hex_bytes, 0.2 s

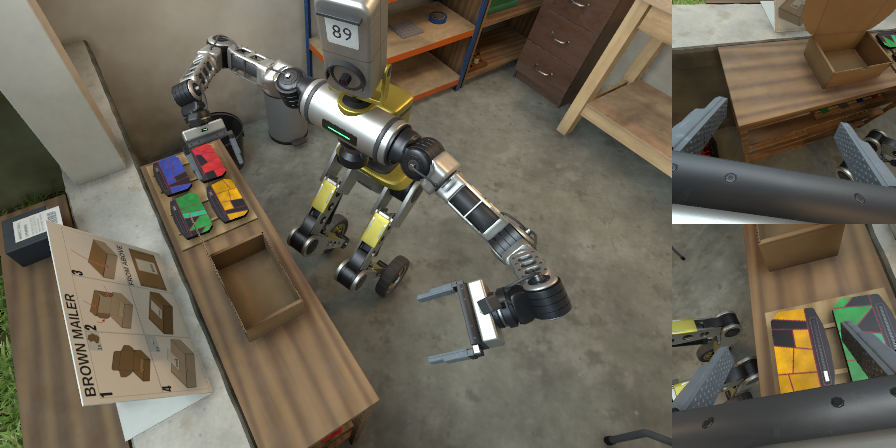R -309 799 760, 36 73 -58, -85 0 -52, 110. L 191 710 270, -82 58 -3, -4 0 100, 110. Base. Camera 1681, 2 81 58, 100 -2 0

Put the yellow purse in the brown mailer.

80E7FC80B8008008000007F98007F880080080000080D80079D
